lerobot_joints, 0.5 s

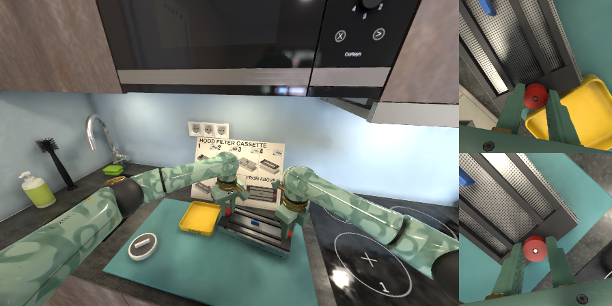R joints 77 18 -75 80 111 -119 -131, 518 -84 76, 0 -2 -100, 77 -64 1, 26. L joints 82 22 -80 73 113 -111 126, 554 133 76, 0 -1 -100, -66 75 0, 26. Torso joints 380. Base. Camera 141 22 537, 87 22 -45, 24 -97 0
{"right_j1.pos": 77.3, "right_j2.pos": 18.2, "right_j3.pos": -75.1, "right_j4.pos": 80.4, "right_j5.pos": 111.5, "right_j6.pos": -119.3, "right_j7.pos": -131.0, "right_grip.pos": 24, "left_j1.pos": 81.6, "left_j2.pos": 22.3, "left_j3.pos": -79.6, "left_j4.pos": 72.8, "left_j5.pos": 112.8, "left_j6.pos": -110.8, "left_j7.pos": 126.4, "left_grip.pos": 24, "t1.pos": 380.2, "forward.pos": 0.0, "left.pos": 0.0, "turn_left.pos": 0.0}

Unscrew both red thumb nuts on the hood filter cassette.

{"right_j1.pos": 77.4, "right_j2.pos": 18.0, "right_j3.pos": -75.2, "right_j4.pos": 80.5, "right_j5.pos": 111.6, "right_j6.pos": -119.3, "right_j7.pos": -130.7, "right_grip.pos": 35, "left_j1.pos": 81.6, "left_j2.pos": 22.1, "left_j3.pos": -79.7, "left_j4.pos": 72.7, "left_j5.pos": 112.9, "left_j6.pos": -110.9, "left_j7.pos": 126.5, "left_grip.pos": 35, "t1.pos": 380.2, "forward.pos": 0.2, "left.pos": -0.2, "turn_left.pos": 0.0}
